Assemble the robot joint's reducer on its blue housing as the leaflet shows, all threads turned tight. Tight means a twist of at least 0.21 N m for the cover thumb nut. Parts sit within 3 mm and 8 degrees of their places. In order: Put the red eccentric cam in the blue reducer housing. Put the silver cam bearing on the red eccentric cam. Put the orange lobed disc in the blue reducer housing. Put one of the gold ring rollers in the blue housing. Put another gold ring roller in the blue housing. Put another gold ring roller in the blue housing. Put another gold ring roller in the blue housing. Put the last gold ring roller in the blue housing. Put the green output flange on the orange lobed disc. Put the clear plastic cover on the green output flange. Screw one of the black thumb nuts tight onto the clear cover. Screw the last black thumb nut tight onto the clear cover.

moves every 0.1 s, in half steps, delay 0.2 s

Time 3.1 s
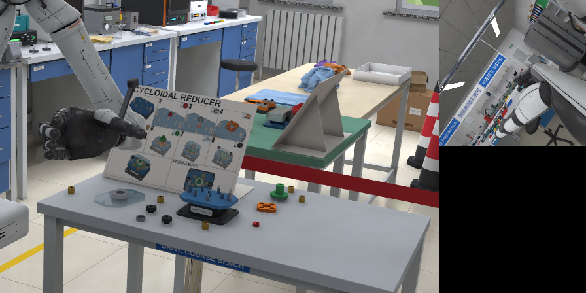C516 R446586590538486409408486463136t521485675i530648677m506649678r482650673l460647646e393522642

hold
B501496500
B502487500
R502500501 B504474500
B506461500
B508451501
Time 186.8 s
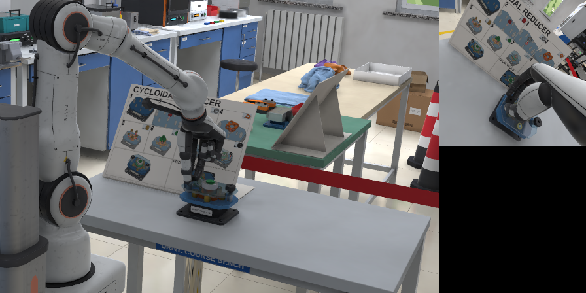C516 R490648721499600500535500594018t521544676i533584678m509583677r485560580l469560573e422541619

R501504498498534499500
R501502498499530498500
R501502498499520498500
hold
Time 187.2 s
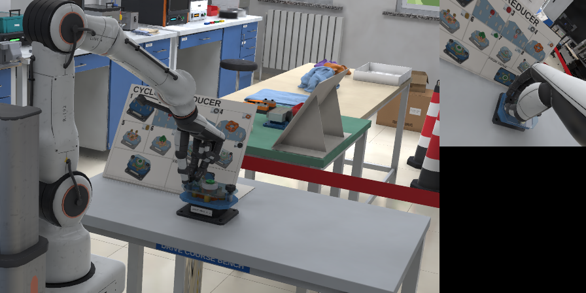C516 R490648721499600500555501583018t521544676i533584678m509583677r485560580l469560573e419541616

hold
hold
hold
R510504509t501510498i499495499m499496499
R518504518t500501500i500499500m500499500
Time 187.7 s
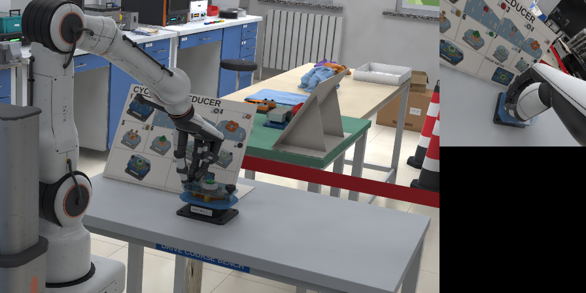C516 R490648721500600500562500578018t521544676i533584678m509583677r485560580l469560573e419541615

R513504518t500501500i500503501m500503501
R503500520t501504499i501505501m501505501
R497500518t501507498i500505500m500504500
R499500518t503508498i500504500m500504500
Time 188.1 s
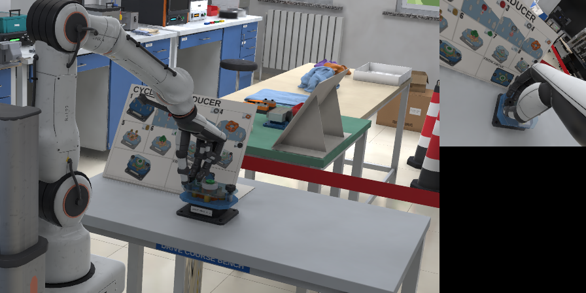C516 R492649723499600499562501578027t520533678i533582678m509581677r485560580l469560573e421541618

R502500521t503508498i500507500m500508500r500498503l500499502
R504500522t503512498r500498509l501497507
R509500519t502515497l501498505
R514498516t500518497m500502501r500499504l501498507
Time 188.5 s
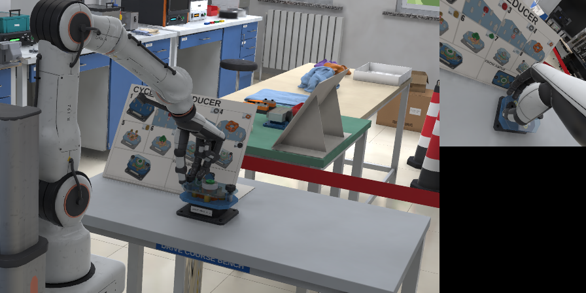C516 R491649726499600499562501578040t521527678i533589678m509588677r485560580l468560573e422541620

R519498514t496518497i500501500m500503501r500500503l500500504
R520498510t493515497m500503501r500500503l500500502
R520500504t491507498r500500503l501500502
R519498499t491502499m499500500r500500503
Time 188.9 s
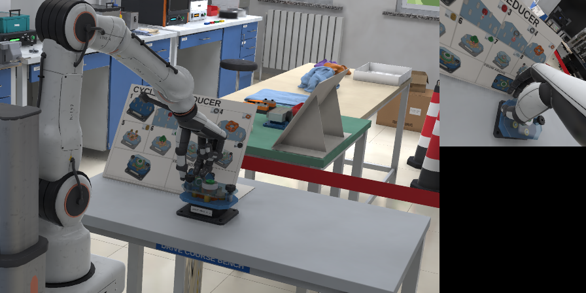C516 R492649730499600499563501578035t529536676i534592678m509592677r486558588l469557580e424542623

R516498496t494497501m500499500r500500503
R514500494t496494502l500499501
R513500489t498493502l500499501
R510500486t500492502
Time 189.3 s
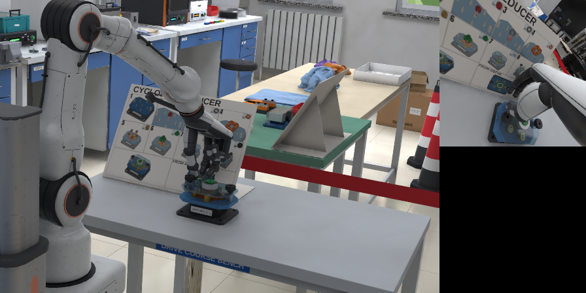C516 R496649731499600499562501578024t520548674i534593678m509594678r486558592l469557583e426542625

R506500485t501492502l501500501
R504500485t502491502
R501500482t502490502
R497500480t502490502
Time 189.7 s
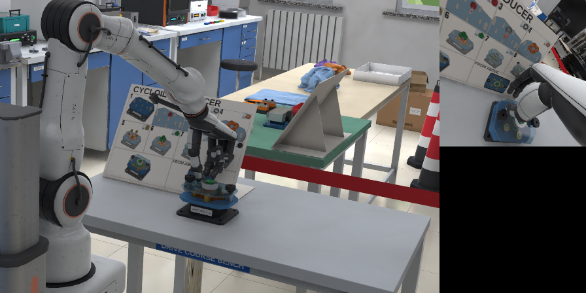C516 R499649729500600500562501578027t518544675i534593678m509593678r486557594l469556584e426542625

R491500481t503489502
R488500484t504490501
R485502485
R484502489t505494500
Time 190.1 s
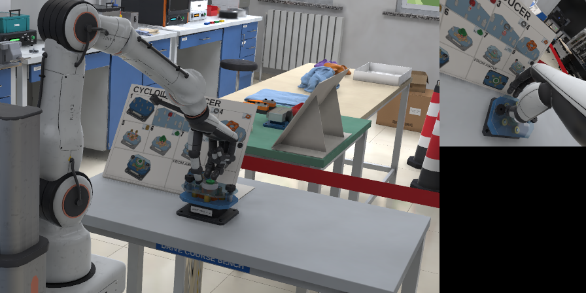C516 R500649726500600500562500578032t518540677i534593678m509593678r486558594l470556584e424542622

R481500493t506496501
R481500495t504502500
R480502498t503511499i499495499m500497499r500500498l500500499
R480502503t503512498r500500496l500500497
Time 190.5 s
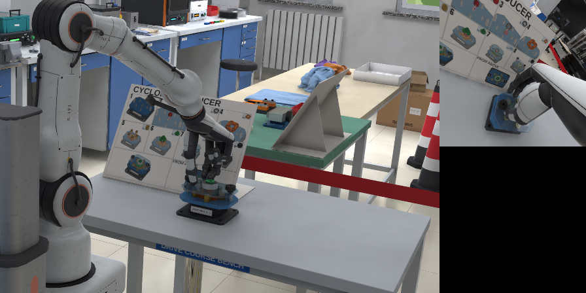C516 R497649723500600500562500578041t518532677i534595678m509593678r486558594l470556584e422541620

R481500507t504512498i500497499m499497499r500500496l501500496
R484500512t507510498i500498499m499498499r500500496l501501496
R487500517t508511498r500500496l501501496
R490500520t509513498i500498500m500498499r500501496l501501497
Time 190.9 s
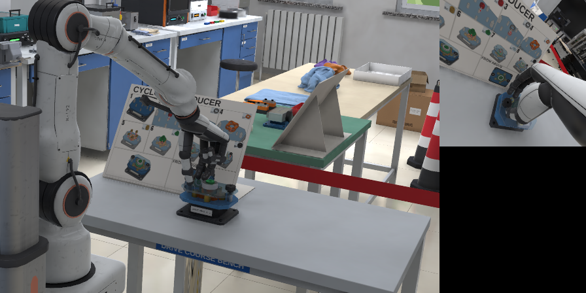C516 R493649722500600499562501578033t514536676i533591677m509590677r486557591l470556582e421541618

R496500522r500501496l500501497
R499500525t510518498i500498500m500498500r500501496l500501497
R502500528t510520497r500501496l500501497
R509500527t509512500i501505501m501506502r500499503l500499503
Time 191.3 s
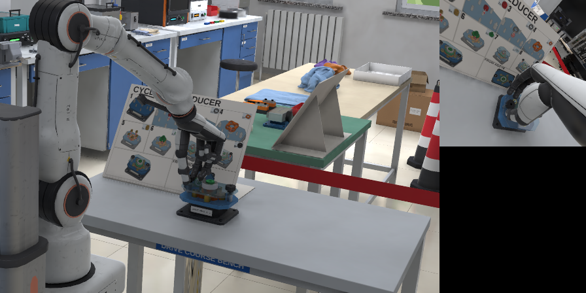C516 R491649724499600499562501578036t512531676i533588677m508588676r486558586l470557577e422541619

R516500523t505516499
R520498518t499516498
R520500510t495515497r500500503l500500502
R520500504t492511497r500500503l500500502
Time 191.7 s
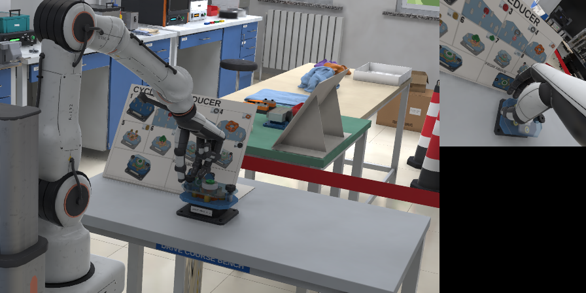C516 R491649729499600499563501578037t528532678i534591678m509590677r486557587l469557578e424542622

R519498499t490506498r500500503l500500502
R522498496t488506498r500500503l501500502
R525498493r500500503l501500502
R524498490t485508498r500500503l501500502
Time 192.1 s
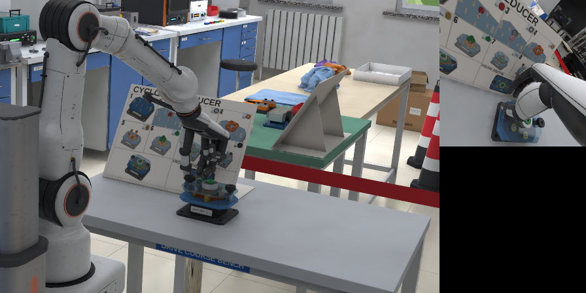C516 R494649731499600499563501578031t532540677i534593678m509593678r486557590l469557581e426542625

R523498486t480509497l500499502
R522498481t477509497
R521498477t474509497
R518498474t471508498l501500501
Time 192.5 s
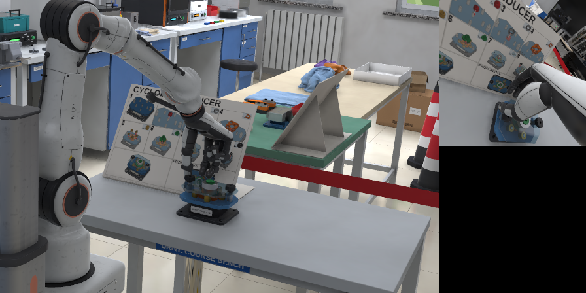C516 R496649730498600500564502577033t539539677i534593678m509593678r486557594l470556583e426542625

R508504473t474500498
R494500484t501494502
R492498485t504492502
R490500483t505490503m499498500
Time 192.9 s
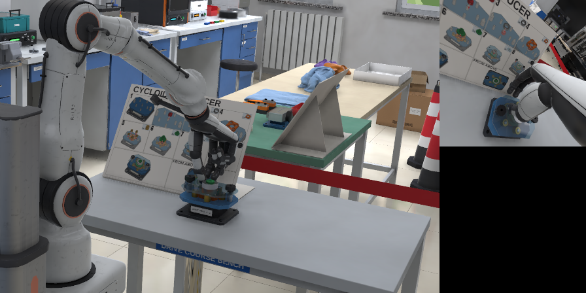C516 R500649726499600500563501577023t512549674i534593678m509594678r486557594l470556585e425542623

R485500485t507492502m499495499
R482502489t506494502m499491498
R479504492t507496501m499488496
R477504493t508497501m499484495
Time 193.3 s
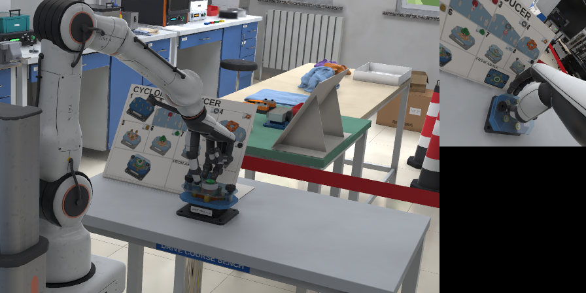C516 R498649724500600500562500578035t516541676i534593678m509602681r486557594l470556585e423541620

R474504497t509498501m499481494
R475504501t511499501m499477493
R479504500t513503500m499474491
Rt515507499m499472490
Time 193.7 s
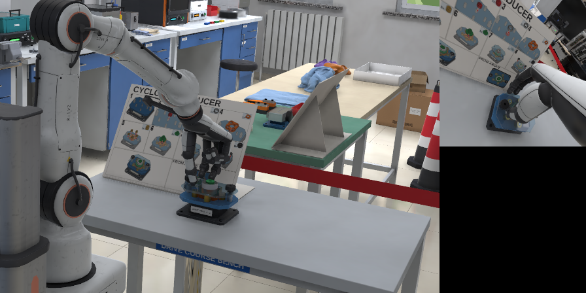C516 R496649723501600500562499579042t515536677i534593678m509607682r486557594l470556585e422541619

Rt515511499m499469489
Rt514515498m499467487
Rt512519497m498465486
Rt511522496m498463484
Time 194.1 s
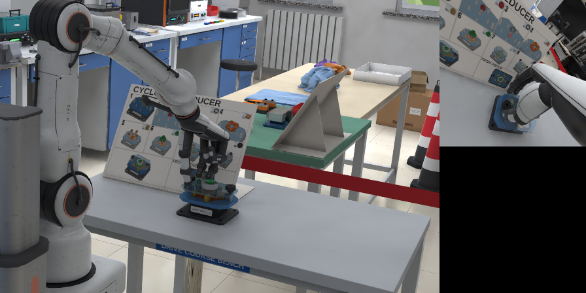C516 R494648724501600500561499579052t520527678i534593678m510607682r486557594l470556585e421541618

Rt509525496m497461483
Rt507528495m498458481
Rt504530494m497456480
Rt502533493m498455479
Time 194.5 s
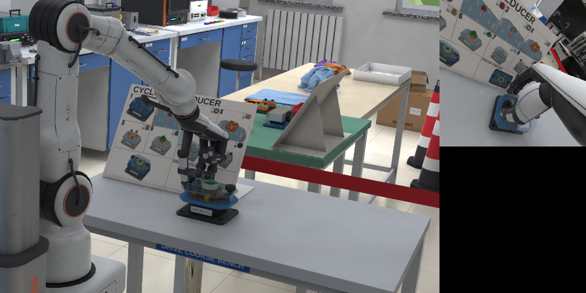C516 R494648724501600500561499579052t527526678i534593678m510607682r486557594l470556585e421541618

Rt501535493
Rt500537492
Rt499539491
R490502497t498540490
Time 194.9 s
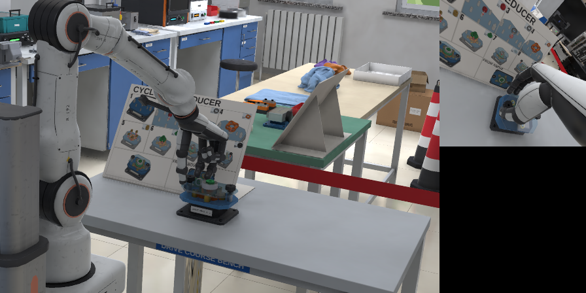C516 R493648724501600501561499579051t529527678i534593678m510606681r486557594l470556585e421541618

R484498499t497542489
R484498504t496543488
R492498506t493538488m496455479
R502498509t489514494m499497497
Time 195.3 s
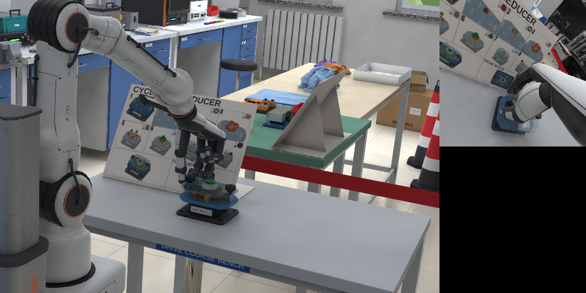C516 R491648725501600501561499579043t532535678i534593678m511606681r486557594l470556585e421541618

R501500511t493493503m500505502
R504498514t496480507m501513506
R508498515t497474509m501516508
R509500511t497476507m501512506
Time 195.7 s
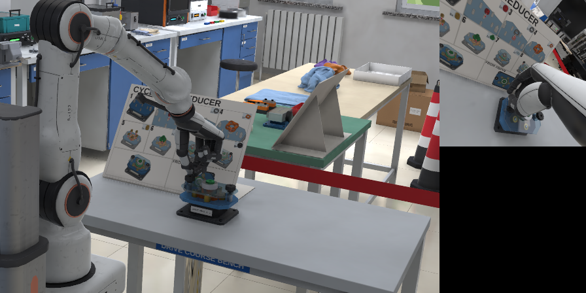C516 R491648727500600500562500578000t525570667i534593678m507570665r486557594l470556585e422541620

R511500505t498481504m501512507
R512502501t498481503
R513504498t497481503
R514504494t496482503m500502501
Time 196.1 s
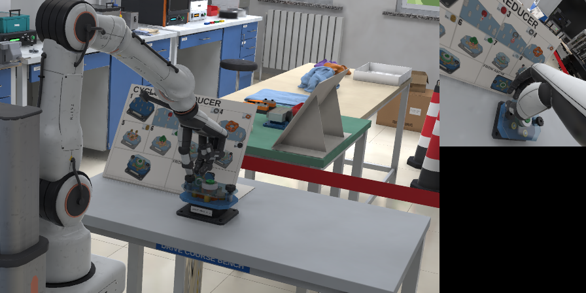C516 R493648730500600500562500578018t524550675i534593678m509587674r486557594l470556585e424542623

R515504492t493483503
R512504487t491484502
R511504482t490485502
R509506477t489484502
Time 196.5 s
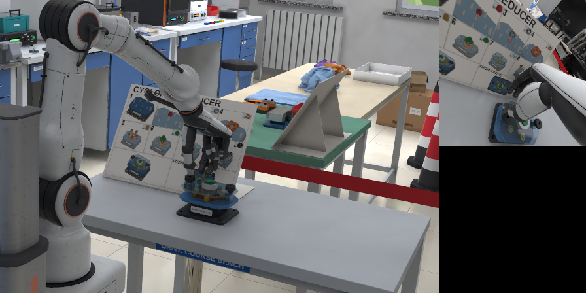C516 R496648731500600500563500578028t527543676i534593678m509593678r486557594l470556585e425542624

R505506476t488483502
R501506475t492482502
R496504476t497482502
R493502481t503488502
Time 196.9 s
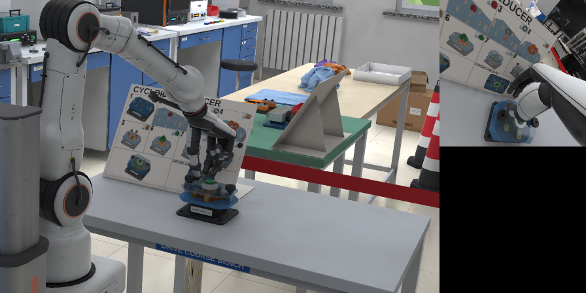C516 R499648729500600500563500578029t517542676i534593678m509593678r486557594l470556585e425542624

R492500483t505496501
R490500485t506502500
R489498487t505510499
R488498490t504512499
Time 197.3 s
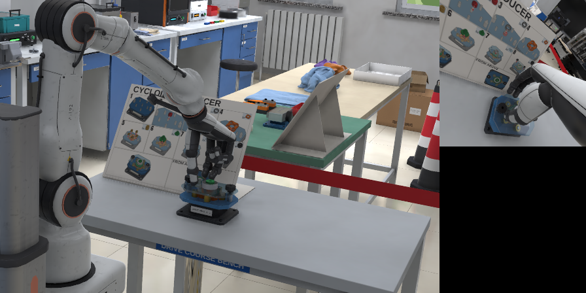C516 R498649724500600500562501578046t515525678i534593678m509593678r486557594l470556585e424542621

R486500492t503512499
R484498498t504510499
R485498502t505508499
R484498504t506507499
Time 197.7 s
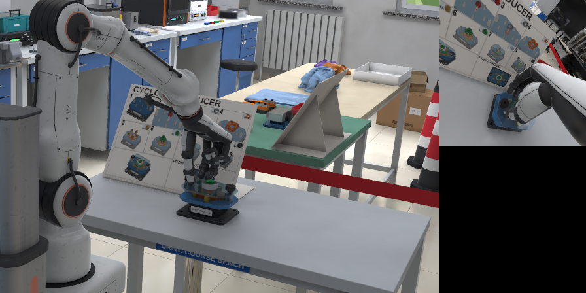C516 R495649722500600500562500578036t518535677i534593678m509593678r486557594l470556585e421541618

R485498508t507508498
R486498513t508508498
R489498516t508509498
R495498517t507511498
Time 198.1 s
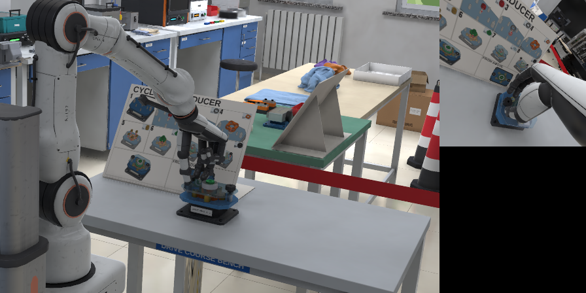C516 R492649722500600499562501578035t518536677i534593678m509593678r486557594l470556585e420541617

R499498518t505512498
R501498519t502513498
R505498518t499512498
R510498517t497510498
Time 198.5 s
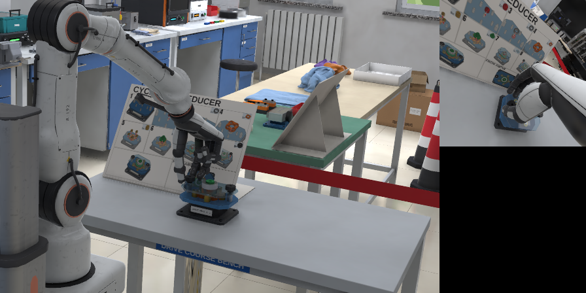C516 R490649725499600499562501578035t526536677i534593678m509593678r486557594l470556585e421541618

R513498514t495508498
R514498510t493505498
R514498508t493500500
R517498505t492498500
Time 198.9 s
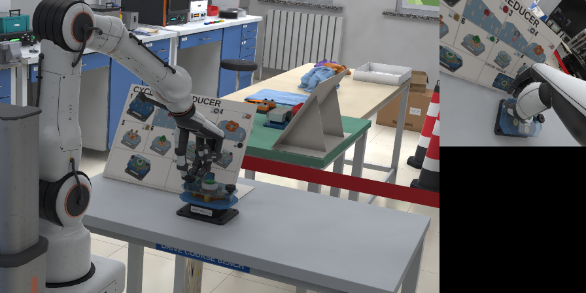C516 R491649729500600499562501578024t527548675i534593678m509593678r486557594l470556585e423542621

R518498501t492497500
R518498497t491495500
R516498494t492493501
R515500490t493491502
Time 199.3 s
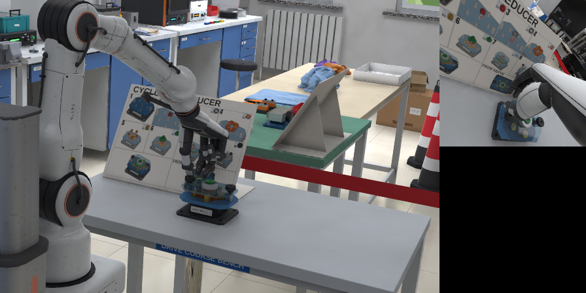C516 R494649731499600500563501578023t524548675i534593678m509593678r486557594l470556585e425542624

R514502487t495489502
R511502484t497489502
R507502483t499488502
R502502480t500488502
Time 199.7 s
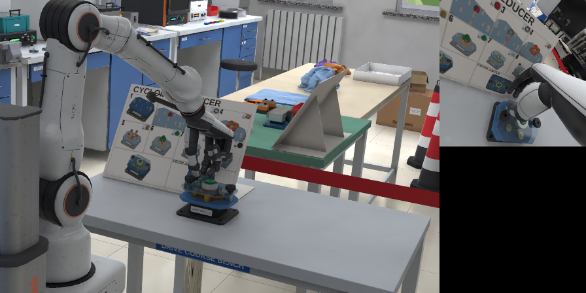C516 R497648730500600500562501578025t519547675i534593678m509593678r486557594l470556585e426542624

R500502479t501488502
R495502480t502487503
R491502481t504488502
R488502484t506492502
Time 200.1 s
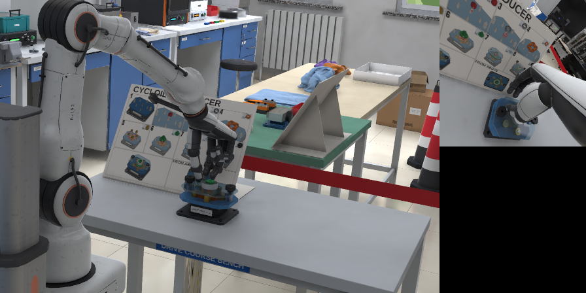C516 R499648726500600500562500578029t516542676i534593678m509593678r486557594l470556585e425542623

R487502486t507495501
R486500490t507499501
R483500493t507501500
R482500497t505503500
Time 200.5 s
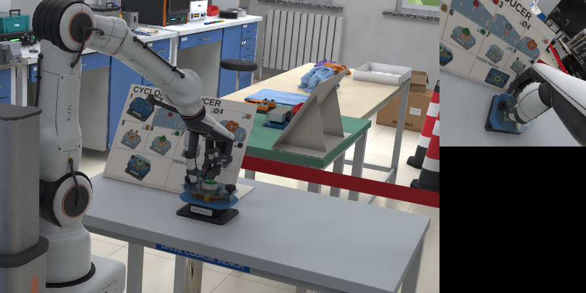C516 R497649723500600500562500578039t517533677i534593678m509593678r486557594l470556585e423541620

R482500499t505505499
R485500502t504507499
R486500504t504507499
R492500506t503508499
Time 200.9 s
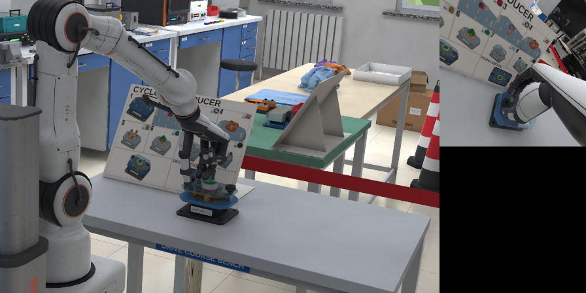C516 R494649722500600500562500578039t521532678i534593678m509593678r486557594l470556585e421541618

Rt503508499
Rt503509499
Rt502510498
Rt502511498
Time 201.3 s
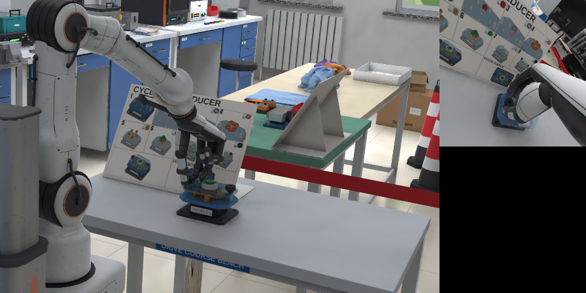C516 R492649722500600499562501578037t522535677i534593678m509593678r486557594l470556585e421541617

R497500510t502511498
R495498517t502512498
R498498522t504513498
R500498523t503514497
